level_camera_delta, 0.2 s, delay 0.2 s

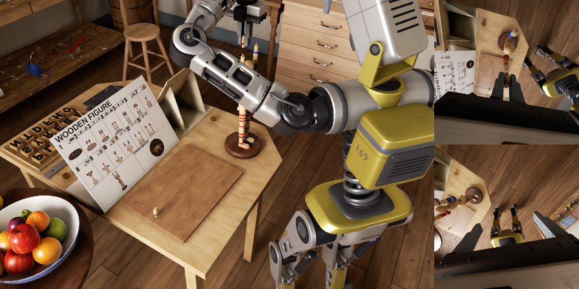R 392 437 1089, 0 100 0, 96 0 27, 110. L 84 507 1005, 0 100 0, 85 0 -52, 11. Base. Camera 983, 0 68 73, 100 0 0

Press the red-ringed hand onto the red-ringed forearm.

L499517503500501500489 B500500500
